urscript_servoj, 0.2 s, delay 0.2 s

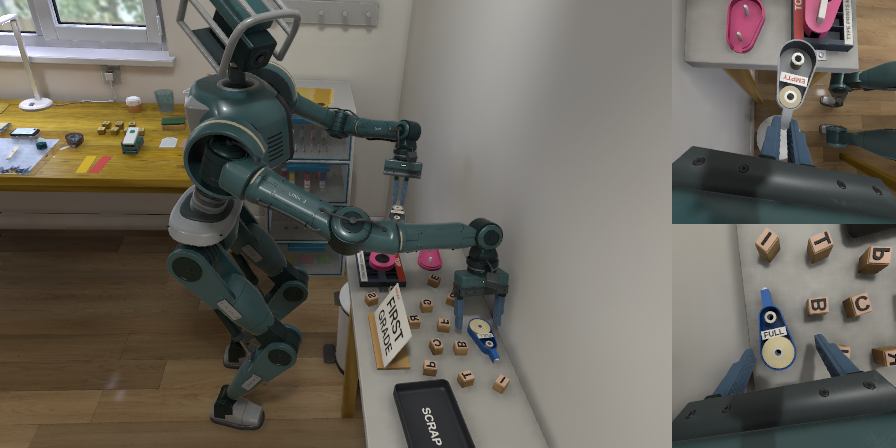R joints 71 20 -61 38 -140 89 90, 646 -336 38, 8 -35 -93, -97 -25 1, 83. L joints 50 35 -48 97 -101 89 134, 470 109 71, -4 -45 -89, -100 7 0, 10. Torso joints 340. Base. Camera 347 -1133 832, -4 82 -57, 100 8 5
servoj([1.2360, 0.3458, -1.0572, 0.6660, -2.4379, 1.5606, 1.5679]) # right
rq_move(64) # right
servoj([0.8772, 0.6132, -0.8444, 1.6877, -1.7594, 1.5540, 2.3320]) # left
rq_move(231) # left
set_torso([0.340])
set_base([0.000, 0.000, 0.0000])

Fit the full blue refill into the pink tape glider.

servoj([1.2234, 0.3386, -1.0610, 0.6501, -2.4410, 1.5376, 1.5703]) # right
rq_move(255) # left
set_base([0.000, 0.000, -0.0002])
